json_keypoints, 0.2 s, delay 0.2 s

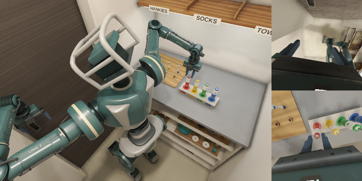R -39 -527 166, 1 0 -100, -99 -10 -1, 32. L 311 402 251, 0 0 -100, 0 -100 0, 110. Base. Camera -375 241 943, 51 -40 -76, -69 -72 -9
{"right": {"points": [-40.5, -527.5, 286.4, -13.6, -524.7, 166.7, -64.9, -530.1, 166.2]}, "left": {"points": [311.2, 402.0, 370.7, 311.5, 336.9, 250.7, 311.2, 466.9, 250.7]}, "base": [0.0, 0.0, 0.000]}

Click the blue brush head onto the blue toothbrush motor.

{"right": {"points": [4.8, -560.5, 310.9, 30.8, -556.9, 191.0, -20.4, -562.7, 190.9]}, "left": {"points": [311.2, 402.1, 370.7, 311.5, 337.1, 250.7, 311.3, 467.1, 250.7]}, "base": [-0.1, 0.1, 0.000]}
